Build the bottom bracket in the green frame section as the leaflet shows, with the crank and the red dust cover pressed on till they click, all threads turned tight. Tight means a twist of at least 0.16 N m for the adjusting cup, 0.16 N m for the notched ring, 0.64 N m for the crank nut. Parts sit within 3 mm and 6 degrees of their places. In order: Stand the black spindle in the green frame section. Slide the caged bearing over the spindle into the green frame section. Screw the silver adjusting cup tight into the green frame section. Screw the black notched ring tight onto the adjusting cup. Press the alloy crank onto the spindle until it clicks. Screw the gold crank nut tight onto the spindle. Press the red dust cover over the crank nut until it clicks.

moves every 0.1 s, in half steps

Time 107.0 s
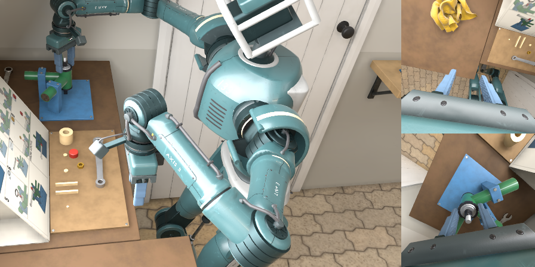C540 R425732580500600500453500412045e489684619 L498692420500600500476500597055e553664376

R500502500500550500490
R499502499500596500500
R500502500500618500500
R500502500500622500500
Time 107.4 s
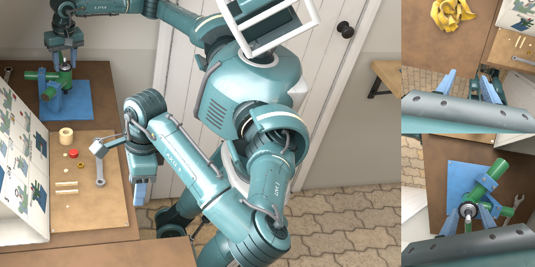C540 R425732580500600500412500452045e489684619 L498692420500600500476500597055e553664376

R500502500500622500500
R500502500500622500500e501498501
R500502500500622500500
R501502499501622499500
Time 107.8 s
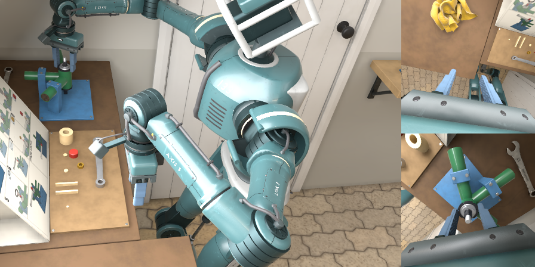C540 R425732580500600499407500538045e489684619 L498692420500600500476500597055e553664376

R501502499501624499500
R501502499500622500500
R503502500500622500500
R503502500501622499500
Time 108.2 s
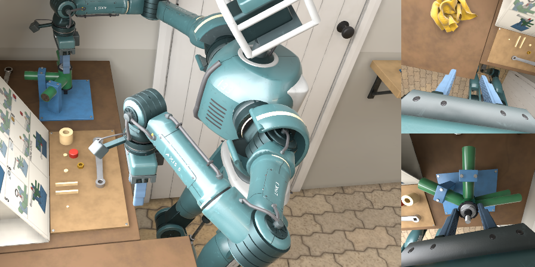C540 R425732580500600499472500596045e489685619 L498692420500600500476500597055e553664376

R501502499501622499500e501496501
R503502497501622499500
R503502497501624499500
R503502497501622499500
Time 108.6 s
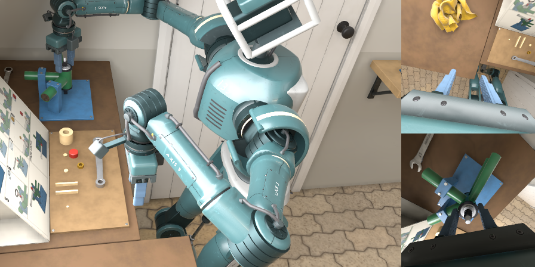C540 R425732580499600500558501581045e489685619 L498692420500600500476500597055e553664376

R503502497501622499500
R503502497501622499500
R503502497501620499500
R501502496501620499500
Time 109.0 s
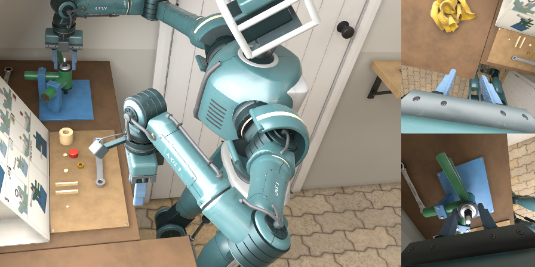C540 R425732580499600500600501506045e489686619 L498692420500600500476500597055e553664376

R501502496499622499500
R501502496499616499500e500498500
R500502497499572499500
R500502497499526499500
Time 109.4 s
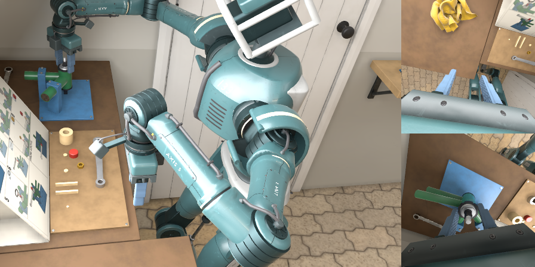C540 R425732580500600500577500436045e489686619 L498692420500600500476500597055e553664376

hold
hold
R500500500500500500500
hold
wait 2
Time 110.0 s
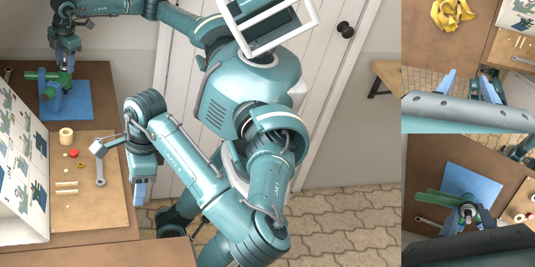C540 R425732580500600501575501434045e489686619 L498692420500600500476500597055e553664376

R500500500500500500510
R500500500500500500509
hold
hold
R500500500500496500500
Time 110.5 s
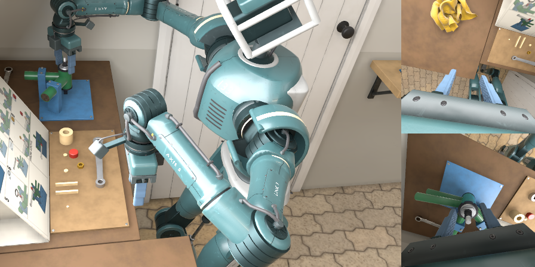C540 R425732580500600501575501434054e489686619 L498692420500600500476500597055e553664376

R499500499499460499500
R500502497499412499500
R500502497500384500500
R501500499500378500500
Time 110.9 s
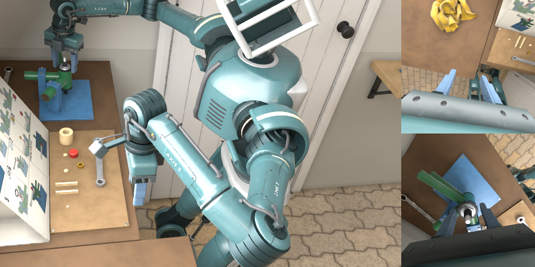C540 R425732580500600500598500482054e489686619 L498692420500600500476500597055e553664376

R500500500500378500500
R500500500500378500500
R500500500500378500500
R500500500499378499500
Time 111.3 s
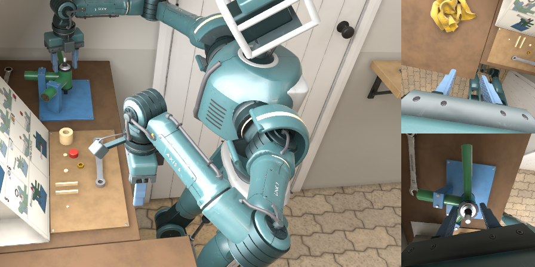C540 R425732580500600500576500565054e489686619 L498692420500600500476500597055e553664376

R500500500499376499500
R500500500500378500500e503494503
R500500500499378501500
R500500500500378500500
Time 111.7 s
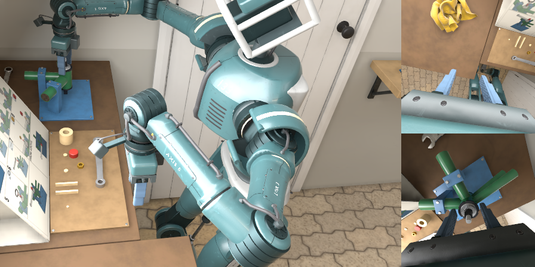C540 R425732580500600500496500600054e489685619 L498692420500600500476500597055e553664376

R500500500500378500500
R500500500499378499500
R500500500499378499500
R500500500500378500500
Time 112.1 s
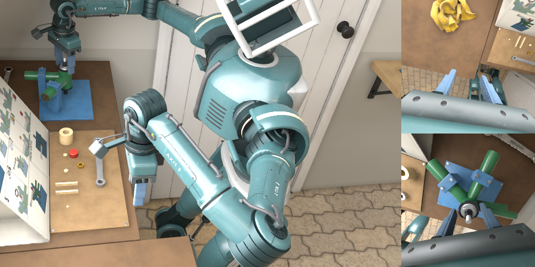C540 R425732580500600500420500560054e489685619 L498692420500600500476500597055e553664376

R500500500500378500500
R499500501500378500500e503494503
R500500500499376499500
R500500500499378499500
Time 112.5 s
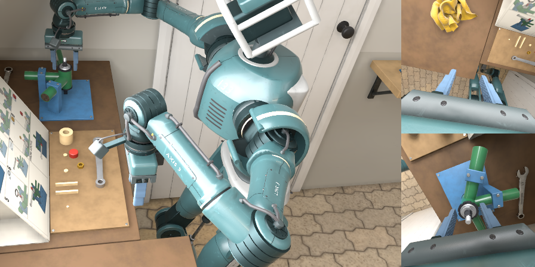C540 R425732580500600500403500474054e489684619 L498692420500600500476500597055e553664376

R500500500499378499500
R500500500500382500460
R500500500500418500460
R500500500500464500460
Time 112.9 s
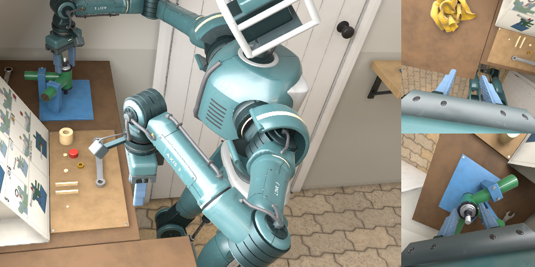C540 R425732580500600500450500414045e489684619 L498692420500600500476500597055e553664376

R499500499499492501490
R499500499500504500490
R499500499500540500490
R499500499499582501500
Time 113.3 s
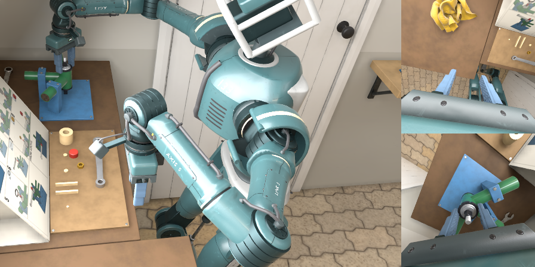C540 R425732580500600500444500417044e489684619 L498692420500600500476500597055e553664376

R500500500500608500500e503498503
R500500500500616500500
R500500500501616501500
R500500500501614501500
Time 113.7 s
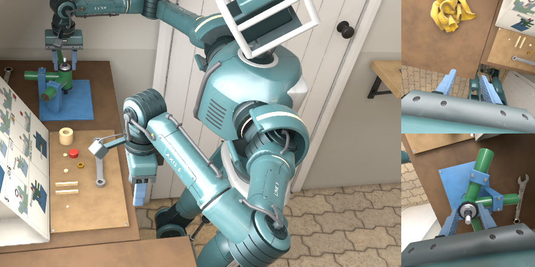C540 R425732580500600500401500484044e489684619 L498692420500600500476500597055e553664376

R500500500500614500500
R500500500500616500500
R501500501501616501500
R503500500501616501500e503498503
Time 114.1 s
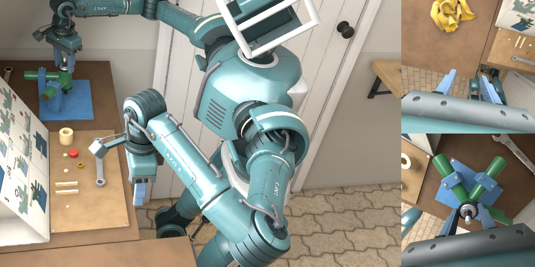C540 R425732580500600500423500563044e489685619 L498692420500600500476500597055e553664376

R503500500500614500500
R503500500501616499500
R503500500503614500500
R504500498503614500500
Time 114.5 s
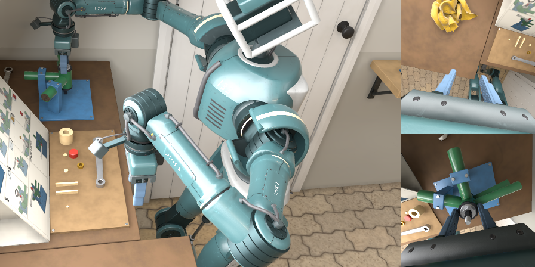C540 R425732580500600499495501600044e489685619 L498692420500600500476500597055e553664376

R504500498501616499500
R503500497501616499500e500498500
R503500497501614499500
R503502497501614499500
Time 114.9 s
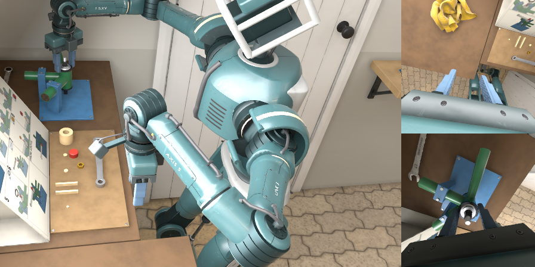C540 R425732580499600499572501569044e489685619 L498692420500600500476500597055e553664376

R503502497501614499500
R503502497501614499500
R501502496501614499500
R501502496500612497500
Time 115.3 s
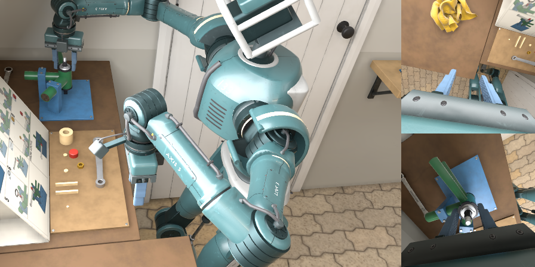C540 R425732580499600500600501493044e489686619 L498692420500600500476500597055e553664376

R501502496499576499500
R501500496499532499500
hold
R501500496499502499500
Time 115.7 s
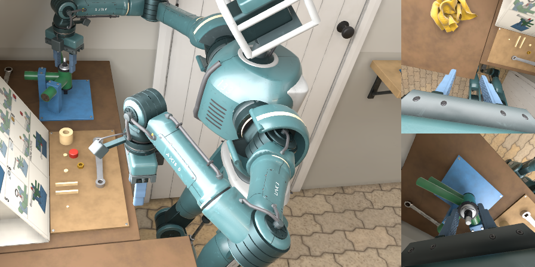C540 R425732580499600500592501460044e489686619 L498692420500600500476500597055e553664376

hold
R500502497499500499510
hold
R500502497
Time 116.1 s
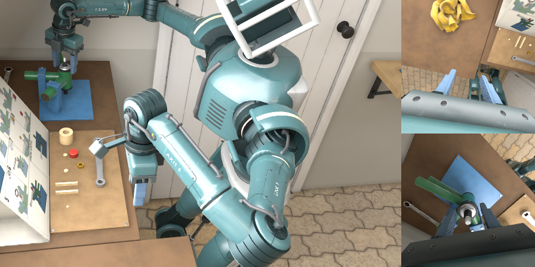C540 R425733580500600500592500460054e489687619 L498692420500600500476500597055e553664376

R501492499500480500500e496488499
R501478499500454500500
R505472491500424500500
R512474481500402500500
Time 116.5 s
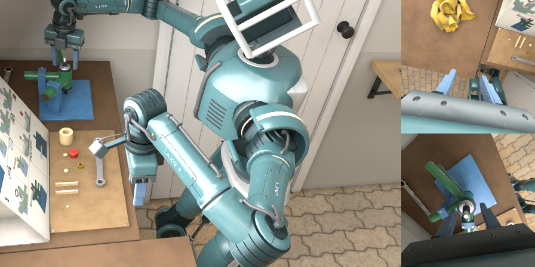C540 R426728578500600500600500500054e489684619 L498692420500600500476500597055e553664376

R523482467500392500500
R534492452501388499489
R542506441500386497500
R545516435499388499500
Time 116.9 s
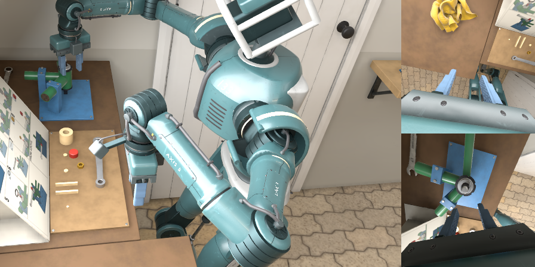C540 R433728568500600500568500573043e488684618 L498692420500600500476500597055e553664376

R546522433499388499500
R547526435500388500500
R546530436500388500500
R545532438499388499500e485506483
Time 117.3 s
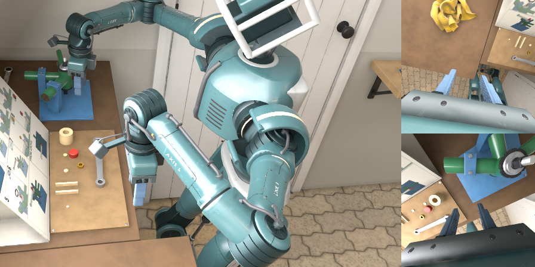C540 R443733554500600501493499600043e486687616 L498692420500600500476500597055e553664376

R543534436499388499500
R545534438499388499500
R543538439499388499500
R542542441499388499500
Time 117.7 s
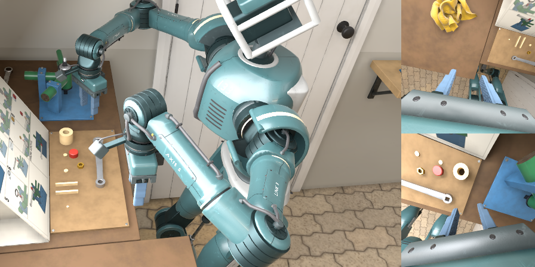C540 R452741541500600500422500562043e482690611 L498692420500600500476500597055e553664376

R541544442499390499500
R539546444497390500500
R531546455499404501500
R523544467500426500500
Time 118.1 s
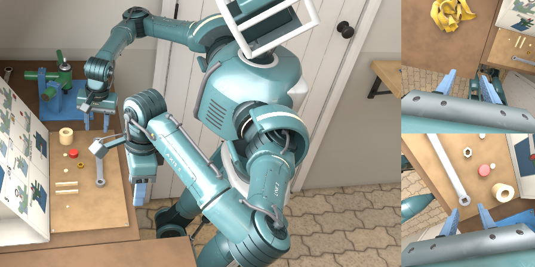C540 R460751530500600500400500493043e478695604 L498692420500600500476500597055e553664376

R515536481500456500500
R507528493
R501516499
R500506500499500499500
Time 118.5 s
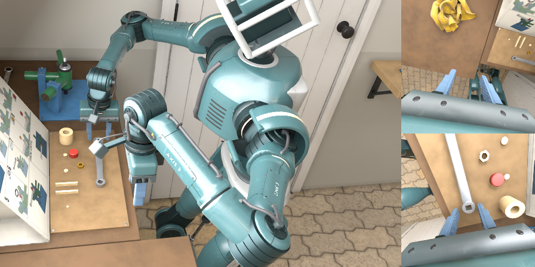C540 R461756528500600500402500480043e478698602 L498692420500600500476500597055e553664376

hold
hold
R500500500
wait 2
R499512499e499498499
